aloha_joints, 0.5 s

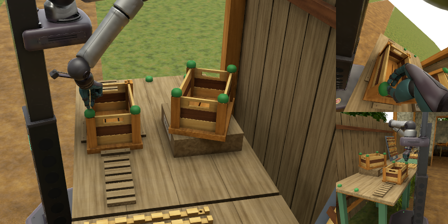R joints 50 82 -45 117 -104 -75 -35, 75 -204 216, 0 1 -100, 50 87 0, 4, tips 16 40 122, 23 58 124, 6 59 124, -10 40 65, -21 39 59. Torso joints 996. Base. Camera -212 -1546 977, 36 78 -51, 91 -42 1
[0.878, 1.423, -0.789, 2.047, -1.813, -1.301, -0.613, 0.04, 0.016, 0.040, 0.122, 0.023, 0.058, 0.124, 0.006, 0.059, 0.124, -0.010, 0.040, 0.065, -0.021, 0.039, 0.059, 0.996, 0.000, 0.000, 0.000]

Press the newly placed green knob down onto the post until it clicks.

[0.886, 1.452, -0.766, 2.032, -1.779, -1.277, -0.625, 0.13, 0.015, 0.033, 0.124, 0.024, 0.060, 0.125, 0.006, 0.061, 0.125, -0.010, 0.040, 0.066, -0.021, 0.039, 0.060, 0.996, 0.000, 0.000, 0.000]
